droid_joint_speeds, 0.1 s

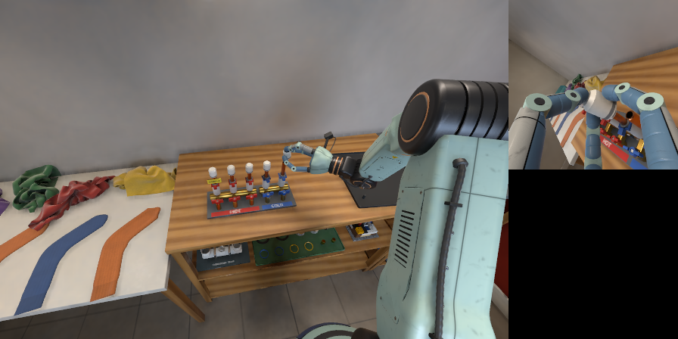R joints 27 35 113 101 82 15, 555 -21 1109, 64 76 -8, 11 -20 -97, 21, tips 0 -15 145, 18 10 146, -18 10 146. Torso joints 306. Base. Head -11 45. Camera 50 195 1561, 69 -13 -71, -18 -98 0

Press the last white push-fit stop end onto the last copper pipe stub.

[-0.07, 0.11, 0.09, 0.41, 0.05, 0.27, 0.96, 0.000, 0.000, 0.000, 0.000, 0.000, 0.000, 0.000, 0.000, 0.000, 0.000, 0.000, 0.000, 0.00, 0.00, 0.00]
